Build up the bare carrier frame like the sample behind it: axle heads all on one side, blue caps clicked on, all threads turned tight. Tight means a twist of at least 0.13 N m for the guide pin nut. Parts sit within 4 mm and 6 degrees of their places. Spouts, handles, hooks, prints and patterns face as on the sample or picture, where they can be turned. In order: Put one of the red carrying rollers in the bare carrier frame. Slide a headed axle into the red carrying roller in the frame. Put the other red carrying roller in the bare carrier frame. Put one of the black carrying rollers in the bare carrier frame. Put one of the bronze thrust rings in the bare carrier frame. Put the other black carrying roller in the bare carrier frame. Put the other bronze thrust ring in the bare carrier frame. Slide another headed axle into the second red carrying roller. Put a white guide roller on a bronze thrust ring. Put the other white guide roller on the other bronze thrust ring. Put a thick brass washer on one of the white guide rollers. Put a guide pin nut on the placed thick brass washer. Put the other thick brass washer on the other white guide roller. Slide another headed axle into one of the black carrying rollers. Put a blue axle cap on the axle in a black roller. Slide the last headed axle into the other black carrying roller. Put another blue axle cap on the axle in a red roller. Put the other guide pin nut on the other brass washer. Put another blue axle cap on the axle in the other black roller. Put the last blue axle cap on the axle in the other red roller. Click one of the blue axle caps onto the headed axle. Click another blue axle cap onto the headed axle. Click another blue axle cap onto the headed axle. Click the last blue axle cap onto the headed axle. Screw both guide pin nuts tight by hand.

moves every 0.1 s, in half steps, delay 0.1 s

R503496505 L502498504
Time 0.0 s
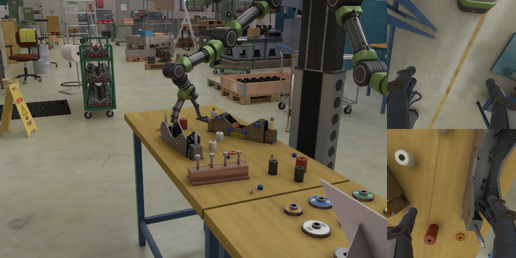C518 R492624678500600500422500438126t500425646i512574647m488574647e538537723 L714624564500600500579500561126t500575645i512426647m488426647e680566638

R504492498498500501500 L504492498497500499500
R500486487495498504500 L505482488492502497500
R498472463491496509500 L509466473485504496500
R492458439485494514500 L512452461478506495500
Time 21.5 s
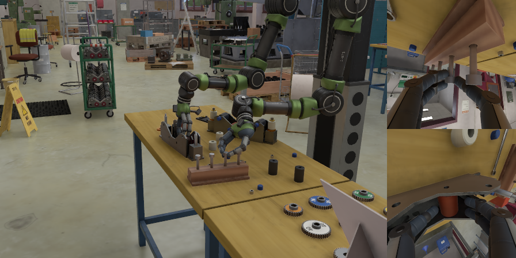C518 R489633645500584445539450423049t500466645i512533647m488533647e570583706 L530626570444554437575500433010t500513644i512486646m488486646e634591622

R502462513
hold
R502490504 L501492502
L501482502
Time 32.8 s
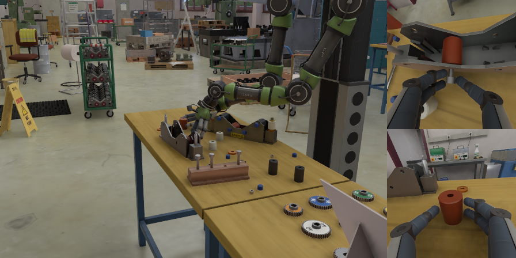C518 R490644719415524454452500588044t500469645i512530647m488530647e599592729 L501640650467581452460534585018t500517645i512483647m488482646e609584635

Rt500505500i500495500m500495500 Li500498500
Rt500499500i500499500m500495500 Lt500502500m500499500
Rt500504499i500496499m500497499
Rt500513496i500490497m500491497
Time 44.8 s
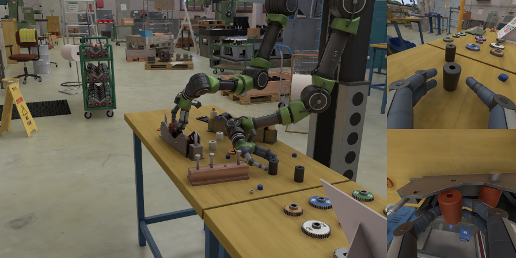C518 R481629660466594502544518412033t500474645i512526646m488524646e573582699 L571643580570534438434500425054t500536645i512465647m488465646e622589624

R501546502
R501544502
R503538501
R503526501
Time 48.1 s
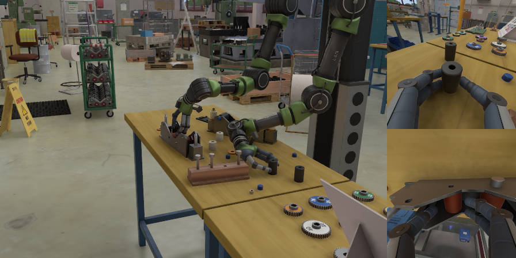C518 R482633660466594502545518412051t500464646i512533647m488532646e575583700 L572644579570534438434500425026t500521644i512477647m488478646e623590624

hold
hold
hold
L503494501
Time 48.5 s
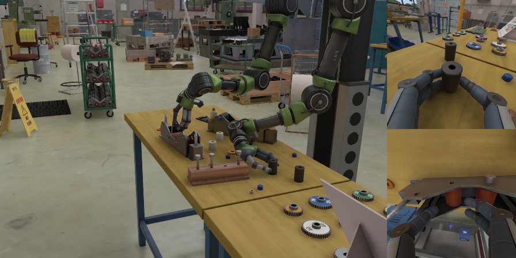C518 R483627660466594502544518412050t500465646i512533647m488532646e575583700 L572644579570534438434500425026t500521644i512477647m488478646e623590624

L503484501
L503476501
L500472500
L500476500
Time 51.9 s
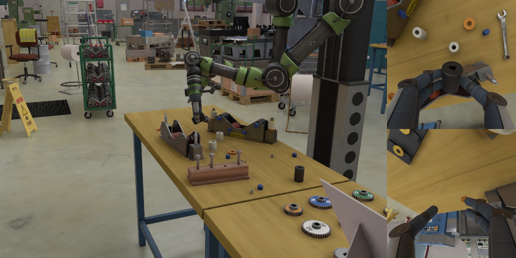C518 R498613726450586509502511401050t500466646i512533647m488532646e607592727 L503614643507599511499511401027t500522645i512478646m488479646e584569636

L432498571520464532500
L434500570520464532500
L437504571519464531500
L440504568519464531500
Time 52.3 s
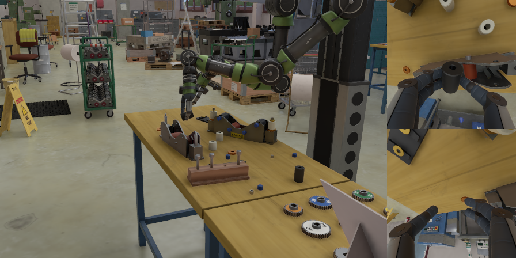C518 R498614726450586509502511401050t500466646i512533647m488532646e607592727 L491614655486597521516523404027t500522645i512478646m488479646e580565639

L441506567521464530500
L444508563522462531500
L449512559521462530500
L458516550519464529500
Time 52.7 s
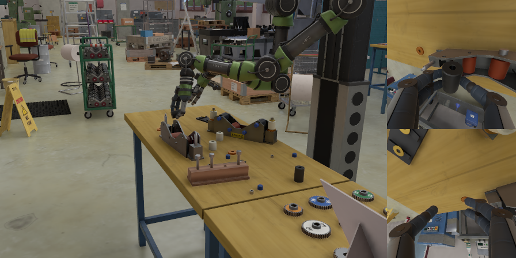C518 R498614726450586509502511401050t500466646i512533647m488532646e606592727 L480615666465590526530538412027t500522645i512478646m488479646e578561642

L466518539516470523500
L478520524511478517500
L490520512507488510500
L497514504
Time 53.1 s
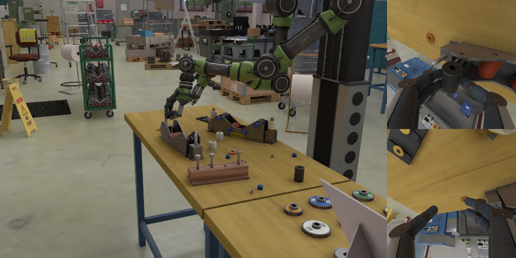C518 R498613726450586509502511401050t500466646i512533647m488532646e606592727 L474619672450582527538549421027t500522645i512478646m488479646e578560645

hold
hold
L504498498
hold
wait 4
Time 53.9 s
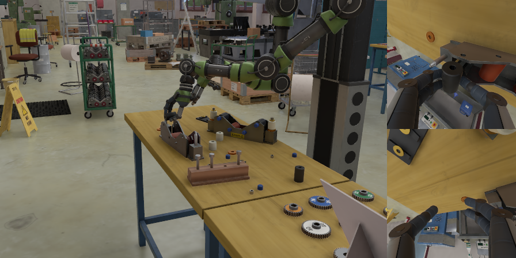C518 R498614726450586509502511401050t500466646i512533647m488532646e606592727 L474620673449581527538550422027t500522645i512478646m488479646e578561645

R504498498 L504496498
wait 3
L504500498498498505500
L505504497497496508500
L505510497496494511500
L505514497495494509500
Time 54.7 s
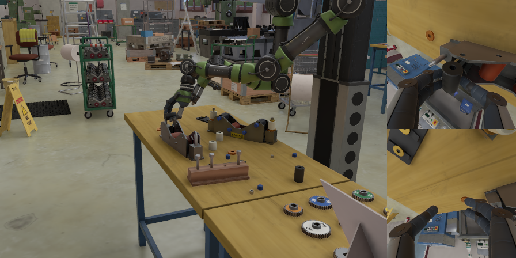C518 R498614726450586509502511401050t500466646i512533647m488532646e607592727 L474620672446580525538550422027t500522645i512478646m488479646e579562645

L504520498
L504524498
L504530498
L504530498
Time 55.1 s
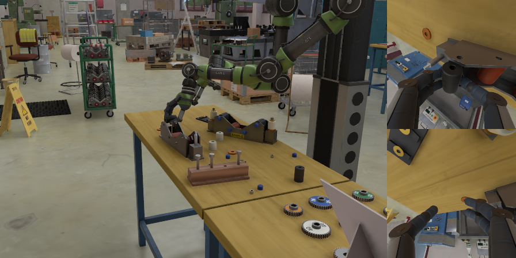C518 R498613726450586509502511401050t500466646i512533647m488532646e607592727 L474624672443579523538550422027t500522645i512478646m488479646e580563645

L504526498i500518494m500517494
L504518498
hold
L502502499
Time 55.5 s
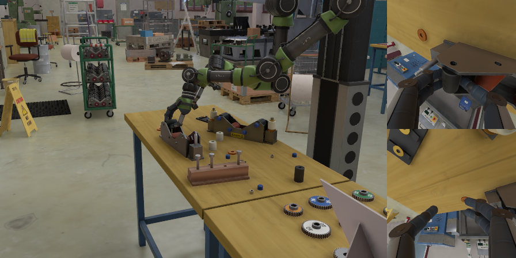C518 R498614726450586509502511401050t500466646i512533647m488532646e607592727 L474629672443579523538550422027t500522645i512478646m488479646e580562645

hold
hold
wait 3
Lt500491497i500509497m500509497
Lt500501500i500501500m500501500
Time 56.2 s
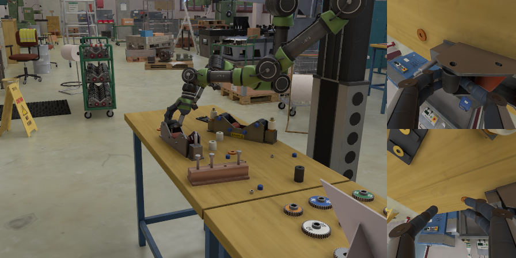C518 R498614726450586509502511401050t500466646i512533647m488532646e607592727 L474629672443579523538550422027t500522645i512478646m488479646e580562645

Lt500501500i500499500m500499500
Lt500502500i500497500m500497500
Lt500502500i500496500m500496500
Lt500505500i500495500m500494500
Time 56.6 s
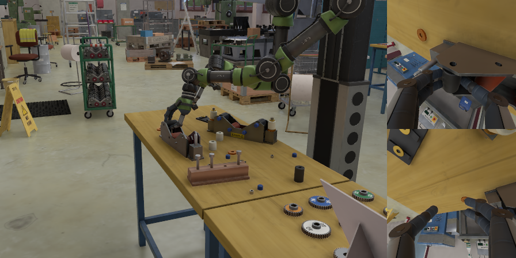C518 R498614726450586509502511401050t500466646i512533647m488532646e607592727 L474629672443579523538550422030t500524645i512477647m488478646e580562645

hold
L504498498
hold
hold
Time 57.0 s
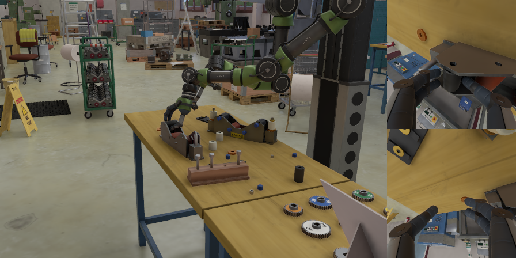C518 R498613726450586509502511401050t500466646i512533647m488532646e607592727 L474629672443579523538550422041t500529645i512472647m488472646e580562645

L505492497
L507482496
L513468496
L517452494
L519448493
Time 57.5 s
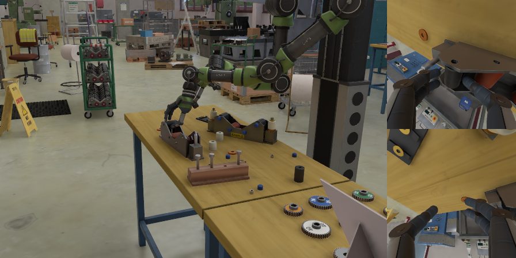C518 R498614726450586509502511401050t500466646i512533647m488532646e607592727 L475626672443579523538550422041t500530645i512471647m488471646e581563645

L517456494
L511468495
hold
L504492498
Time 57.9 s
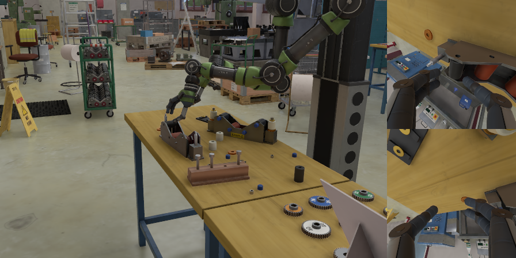C518 R498613726450586509502511401050t500466646i512533647m488532646e607592727 L477619671443579523538550422041t500530645i512471647m488471646e584566644

hold
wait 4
L499494485500498500500
L495492467501494502500
L486492436501488502500
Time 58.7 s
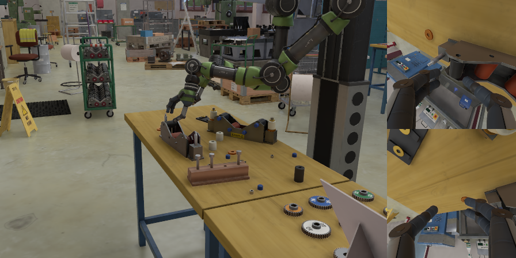C518 R498613726450586509502511401050t500466646i512533647m488532646e607592727 L477619671443579523538550422041t500530645i512471647m488471646e584567644

L482494409500484500500
L480498396500482500500
L484502399500482500500
L488504421498486501500
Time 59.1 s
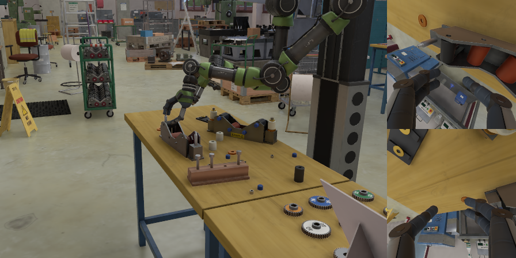C518 R498613726450586509502511401050t500466646i512533647m488532646e607592727 L474618658441579518544550425041t500530645i512471647m488471646e582567639

L492502444498490501500
L498500470
hold
hold
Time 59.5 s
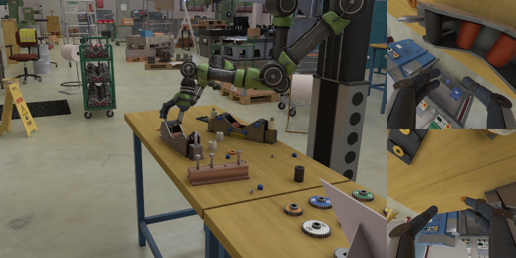C518 R498613726450586509502511401050t500466646i512533647m488532646e607592727 L472619647440579514549550428041t500530645i512471647m488471646e582567635

hold
hold
L502498499 B502494500
B506484500
B512471501
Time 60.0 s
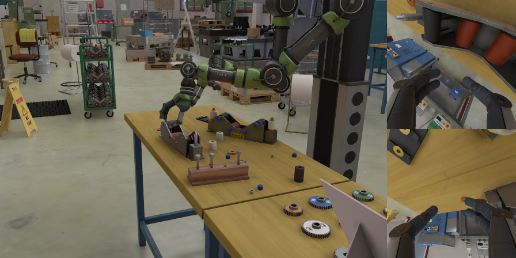C518 R498613726450586509502511401050t500466646i512533647m488532646e606592727 L472619647440579514549550428041t500530645i512471647m488471646e581567636

B516460501
B519451501
B522444501
R502498504 B524440501
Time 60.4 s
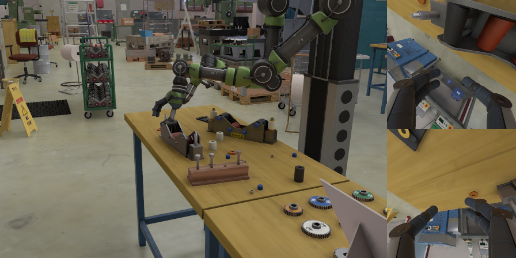C518 R487613737449586509502511401050t500466646i512533647m488532646e595592739 L461619658440579514549550429041t500530645i512471647m488471646e570566648

B524439501
B523441501
B522444501
B520450501
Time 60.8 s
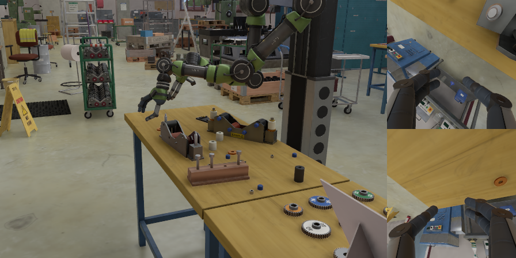C518 R469614757450586508502511401050t500466646i512533647m488532646e577592758 L442619679440579513549550429041t500530645i512471647m488471646e553567667

B516459501
B512469501
B508481500
B503492500
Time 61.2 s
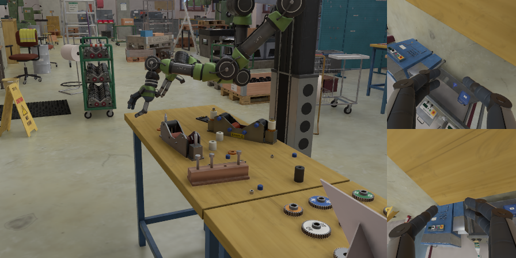C518 R455614771450586508503511401050t500466646i512533647m488532646e564592773 L429619693440579513550549429041t500530645i512471647m488471646e540567681

hold
hold
hold
hold
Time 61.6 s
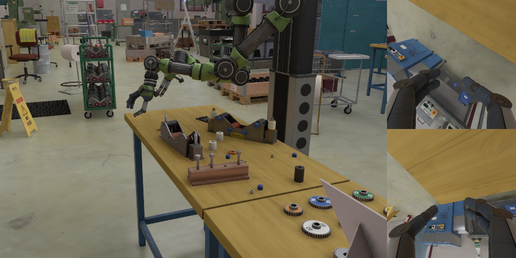C518 R455613772449586508503511401050t500466646i512533647m488532646e563592774 L429619693440579514549550429041t500530645i512471647m488471646e539567682

hold
hold
hold
hold
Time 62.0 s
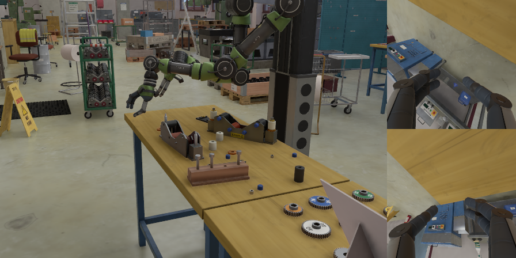C518 R454614772450586508503511401050t500466646i512533647m488532646e562592774 L428619694440579513549550429041t500530645i512471647m488471646e538567683

hold
Rt500498501i500503501m500503501
Rt500487503i500513503m500514503
Rt500476503i500527503m500524503
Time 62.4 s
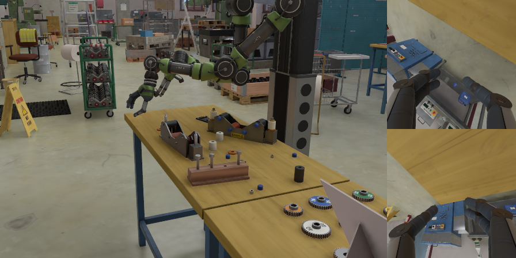C518 R455613772449586508503511401051t500465646i512533647m488533647e563592774 L429619693440579513549550429041t500530645i512471647m488471646e538567683

Rt500468500i500535500m500534500
Rt500472497i500526498m500526498
Rt500481496i500517496m500519496
Rm500509498
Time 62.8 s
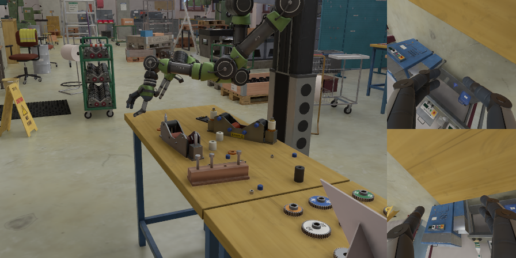C518 R454613772449586508503511401115t500434648i512567649m488565649e562592774 L428619694440579513549550429041t500530645i512471647m488471646e538567683

hold
Rt500500499i500500499m500500499
R506500490500498500500t500509500i500491500m500490500 L498490496
R514504478502492499500t500512500i500488500m500488500 L492478488499498503500
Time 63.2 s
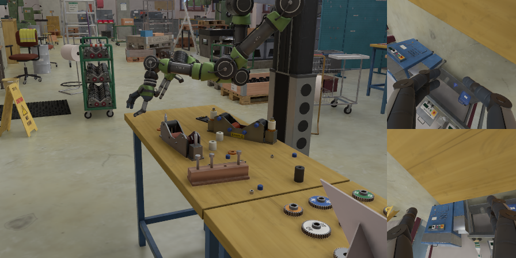C518 R454613772449586508503511401126t500425645i512573646m488573647e562592774 L428619693440579513549550429041t500530645i512471647m488471646e538567683

R527508451503484496500t500512500i500488500m500489500 L481456476501496506500
R542516422504474494500t500511500i500489500m500489500 L472430460501494511500
R556520397505466491500t500512500i500488500m500489500 L462408450500492513500
R563524382505460491500t500512500i500488500m500489500 L457394441501490515500
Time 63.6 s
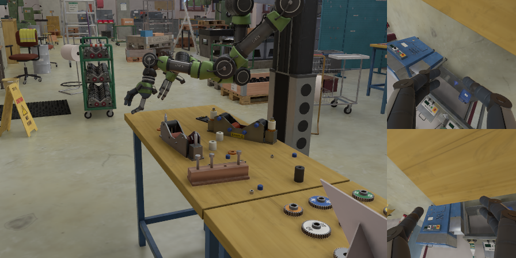C518 R457615766450587506510512401103t500439646i512559647m488559647e565592775 L426613691438577513549551430041t500530645i512471647m488471646e537566682

R567524378505458491500t500511500i500488500m500489500 L454388438501490515500
R568526375504456489500t500512495i500488494m500489496 L453384436502490517500
R568524375504456489500t500512491i500488490m500489492 L454384438500490518500
R571526376504456489500t500513485i500487485m500487486 L456384437500490518500
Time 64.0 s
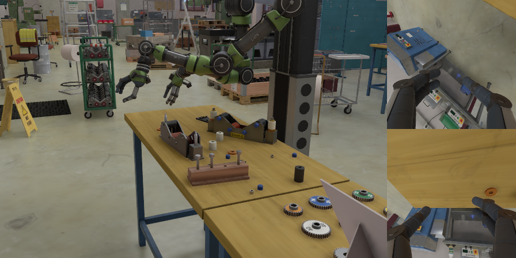C518 R468619746454589498532514406074t500454645i512544646m488545646e568592778 L418596681431572509549556432041t500530645i512471647m488471646e532561678

R571526376505458491500t500507493i500497497m500495495 L458382438499490516500
R572526375506458490500t500505499i500498500m500497499 L460384437501490515500
R572524375506460490500t500502496i500498496m500498495 L462382436502490517500
R572522375506460490500t500503495i500497493 L462382436502490517500
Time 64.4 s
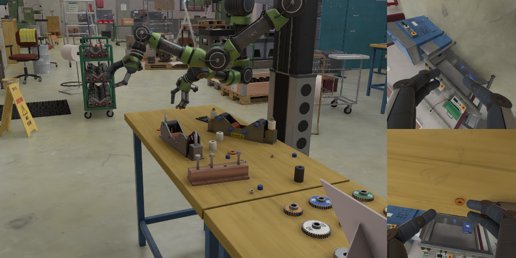C518 R479623726461591491554515417052t500465634i512535637m488535637e567592780 L410577671424565505547560435041t500530645i512471647m488471646e527555675

R572522375506462490500i500498495m500498494 L462380436500490518500
R572520375506462490500t500502499i500500499m500499500 L465380437500490518500
R575520376506464490500t500509496i500493498m500493497 L465382437500490518500
R578518377508464489500t500499500i500499500m500499500 L467382438500490518500
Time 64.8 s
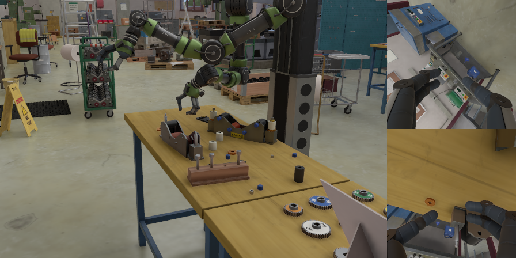C518 R490627706468594487571515432046t500469630i512531631m488532631e562592775 L403558660418557501545565438041t500530645i512471647m488471646e521547671

R578516377509466491500t500498500i500501500m500500499 L467380438500490518500
R579514379509466491500 L469380437500490518500
R581514380509466491500i500502500 L473386440500492518500
R581512380509468491500 L478398446501492515500
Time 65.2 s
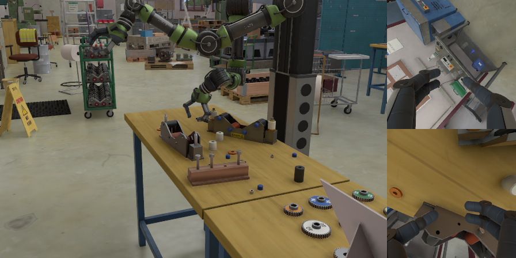C518 R503630686475596487584515448044t500469629i512530631m488530631e559592765 L397538650413549497541569440041t500530645i512471647m488471646e516537666

R584510381512468492500 L483418457500494513500
R584508381512470492500 L489440470500496509500
R586508384513470494500 L494464483501498506500
R586508384512470492500 L499480494
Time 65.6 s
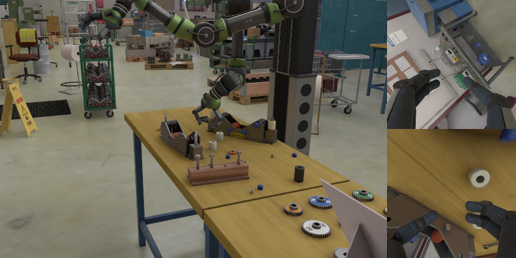C518 R516633666481598489593514465045t500469629i512531631m488530631e558589751 L393524642410542493538572442041t500530645i512471647m488471646e513529663

R588510385514470493500
R589512387513470491500
R586514393514472493500
R578516404512474492500
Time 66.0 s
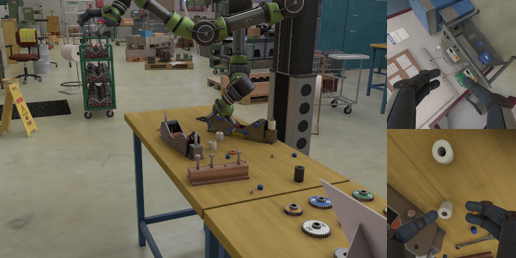C518 R530635647487599495598512482045t500469629i512531631m488530631e560583733 L393522641409541493537573443041t500530645i512471647m488471646e512528662

R563514424510478493500
R545510447506484495500
R528506471
hold
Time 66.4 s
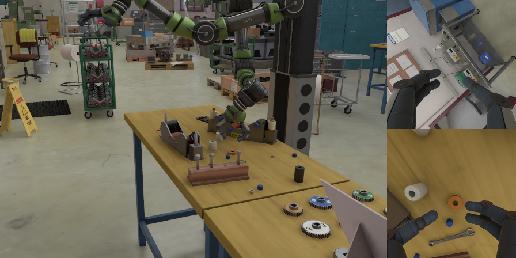C518 R542637633491600500599509495045t500469629i512531631m488530631e563574719 L393522640409541493537573443041t500530645i512471647m488471646e512528662

hold
hold
hold
hold
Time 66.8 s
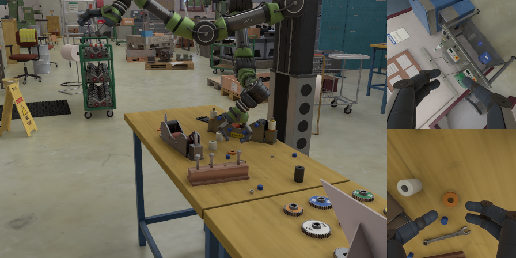C518 R543638631491600500600509497045t500469629i512531631m488530631e563573717 L393522641409541493537573442041t500530645i512471647m488471646e512528662

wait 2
R501498502
R499498503 L501498506
L500498509
R498500505
R500500504
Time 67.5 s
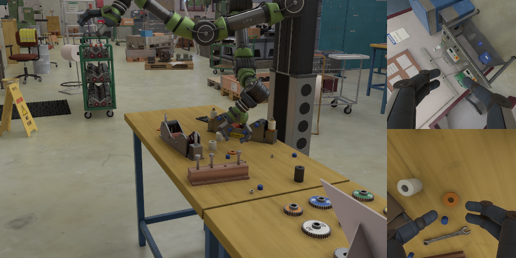C518 R543638631491600500600509497045t500469629i512531631m488530631e563573717 L393522641409541493537573443041t500530645i512471647m488471646e512527662

hold
hold
R499512503
R498528505500498500500
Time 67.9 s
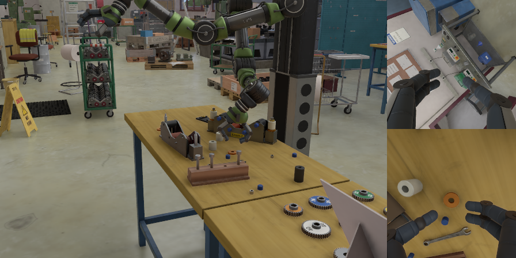C518 R543638632491600500600509497045t500469629i512531631m488530631e563573717 L393522641409541493537573443041t500530645i512471647m488471646e512527663

R496546506
R496556506
R497552504500500500500
R499540503
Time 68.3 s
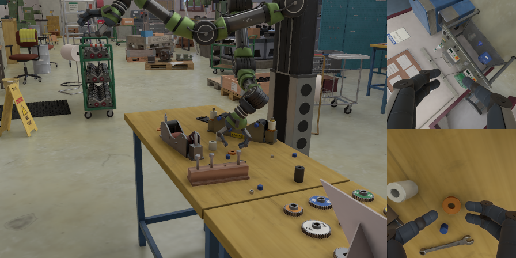C518 R542645632491600500600509498045t500469629i512531631m488530631e563572716 L393522641409541493537573443041t500530645i512471647m488471646e512527663

R500524504
hold
hold
hold
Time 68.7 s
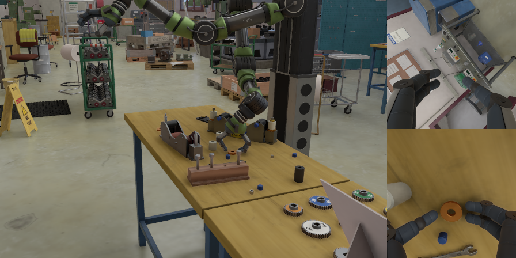C518 R542650632491600500600509498045t500469629i512531631m488530631e563571715 L393522641409541493537573443041t500530645i512471647m488471646e512527663

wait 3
Rt500505500i500495500m500495500
hold
Ri500495500m500495500
Rt500505500i500495500m500495500
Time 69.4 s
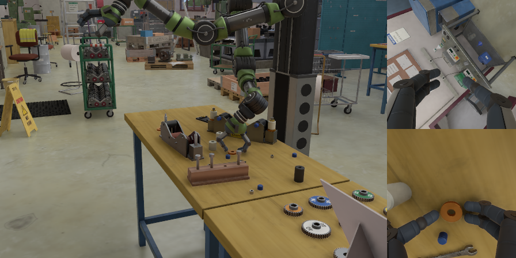C518 R542650632491600500600509498041t500471629i512529631m488528631e563571715 L393522641409541493537573443041t500530645i512471647m488471646e512527663

Rt500505500i500495500m500495500
Ri500495500m500495500
Rt500505500i500495500m500495500
Rt500505500i500495500m500495500
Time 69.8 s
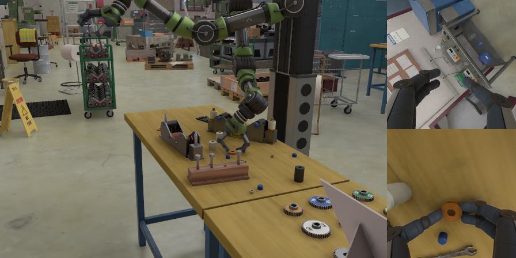C518 R542650632491600500600509498028t500477629i512522630m488522631e563571715 L393522641409541493537573443041t500530645i512471647m488471646e512527663

Rt500499500i500495500m500500499
R501500502t500501499i500499500m500499499
Rt500505497i500497498m500496498
Rt500509496i500496498m500494498
Rt500508497i500496498m500495498
Rt500509496m500494498
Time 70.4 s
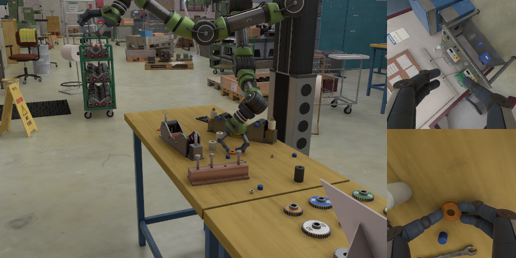C518 R542650632491600500600509498025t500478629i512519631m488521631e563571715 L393522641409541493537573442041t500530645i512471647m488471646e512527663

hold
Ri500495498
hold
Rm500493498
Ri500494497
Rm500493497
Rt500510495
hold
R501494502
R501486502m500492497
R503476501
R503472501i500493497
R502476504t500511495
